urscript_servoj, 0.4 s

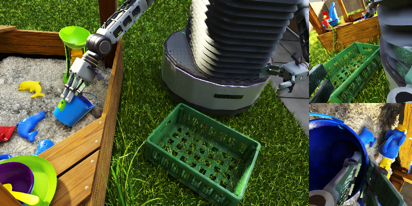R joints -13 13 32 68 30 -15 86, 396 -683 230, 62 -45 -64, 44 -48 76, 9. L joints -23 13 -3 83 98 -70 59, 321 117 300, 23 -94 -24, -97 -23 -6, 112. Torso joints 39. Camera 976 -419 765, -72 8 -69, 3 100 8
servoj([-0.2354, 0.2268, 0.5658, 1.1902, 0.5209, -0.2631, 1.5051]) # right
rq_move(234) # right
servoj([-0.3998, 0.2251, -0.0440, 1.4513, 1.7046, -1.2256, 1.0312]) # left
rq_move(0) # left
set_torso([0.039])

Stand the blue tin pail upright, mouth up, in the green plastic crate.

servoj([-0.2927, 0.2226, 0.5995, 1.3882, 0.4534, -0.4914, 1.6143]) # right
rq_move(254) # right
